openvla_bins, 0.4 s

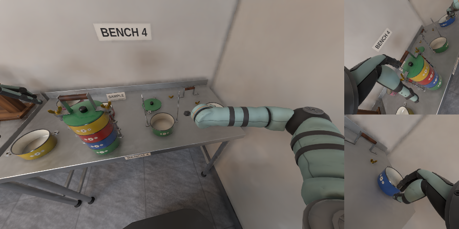R 193 10 605, 18 47 87, 59 -75 29, 15, tips 12 25 105, 18 53 105, 3 53 105. L -358 5 265, 1 57 82, -24 80 -55, 81, tips 13 10 103, 18 -89 104, 3 -90 105. Base. Camera 525, 3 -70 -71

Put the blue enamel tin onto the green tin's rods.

143 104 152 127 153 152 49 128 128 128 128 128 128 128 128 128 128 128 128 128 128 128 255 128 128 128 128 128 128 128 128 128 128 128 128
